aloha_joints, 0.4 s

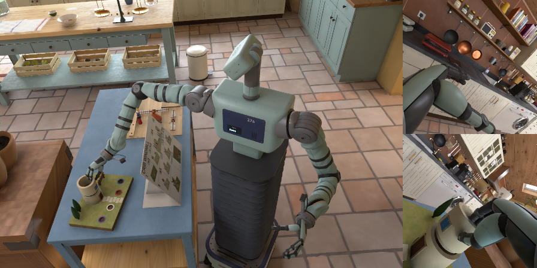R joints 12 91 -53 86 124 25 -34, 436 -619 985, 47 -14 -87, 84 -25 49, 7, tips 13 28 104, 17 48 105, 4 48 105. L joints -11 26 11 130 52 -38 86, 429 288 1144, 65 -76 -10, -76 -65 -2, 81, tips 13 10 103, 18 -89 104, 3 -89 105. Torso joints 378. Base. Camera 973 352 2134, -62 -39 -68, -48 88 -6
[-0.195, 0.455, 0.191, 2.272, 0.911, -0.656, 1.502, 1.00, 0.013, 0.010, 0.103, 0.018, -0.089, 0.104, 0.003, -0.089, 0.105, 0.204, 1.584, -0.924, 1.500, 2.168, 0.444, -0.600, 0.09, 0.013, 0.028, 0.104, 0.017, 0.048, 0.105, 0.004, 0.048, 0.105, 0.378, 0.000, 0.000, 0.000]

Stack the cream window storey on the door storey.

[-0.196, 0.455, 0.191, 2.272, 0.912, -0.654, 1.501, 1.00, 0.013, 0.010, 0.103, 0.018, -0.089, 0.104, 0.003, -0.089, 0.105, 0.197, 1.559, -0.920, 1.482, 2.138, 0.450, -0.592, 0.00, 0.014, 0.037, 0.102, 0.018, 0.043, 0.103, 0.004, 0.044, 0.103, 0.378, 0.000, 0.000, 0.000]
